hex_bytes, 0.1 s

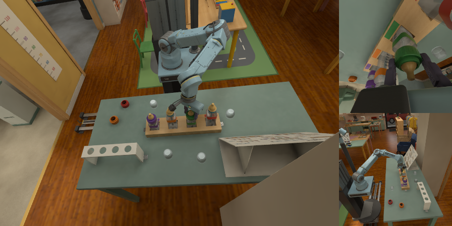R -3 682 463, -11 98 -14, 75 -1 -66, 48. Base. Camera 806, -11 82 56, 99 13 0

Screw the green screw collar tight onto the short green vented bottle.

80080080080080080067E800800800
